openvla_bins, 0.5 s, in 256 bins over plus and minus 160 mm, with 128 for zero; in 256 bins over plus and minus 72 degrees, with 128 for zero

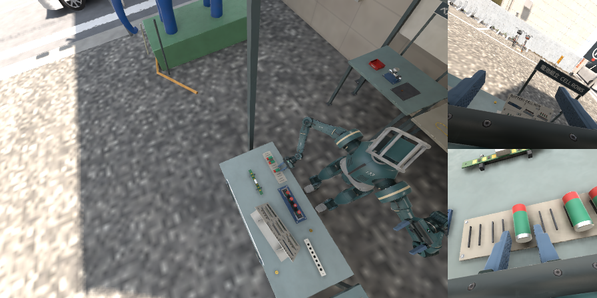R 531 181 1754, -63 57 52, -37 -82 44, 36. L 874 441 900, -88 47 -4, -47 -86 17, 110. Base. Camera 1743, -12 -44 -89

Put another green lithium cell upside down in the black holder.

125 133 135 128 128 128 83 128 128 128 128 128 128 255 128 128 128
